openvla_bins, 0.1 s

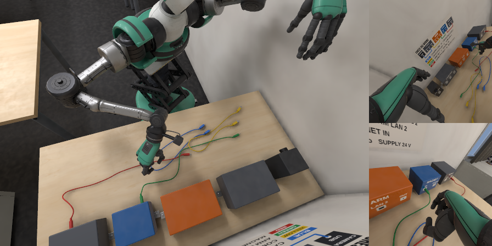R -114 174 667, 15 61 78, -65 65 -38, 12, tips 17 28 107, 17 66 108, 6 44 74, -10 40 66, -21 39 60. L 311 -229 463, -7 51 86, 5 -86 51, 96, tips 15 12 123, 21 -106 124, 4 -106 125, -13 -107 122, -28 -104 102. Base. Camera 1516, 6 -44 -90

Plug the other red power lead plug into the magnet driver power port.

140 123 137 128 119 109 32 128 128 128 128 128 128 128 128 128 128 128 128 128 128 128 128 128 128 128 128 128 255 128 128 128 128 128 128 128 128 128 128 128 128 128 128 128 128 128 128
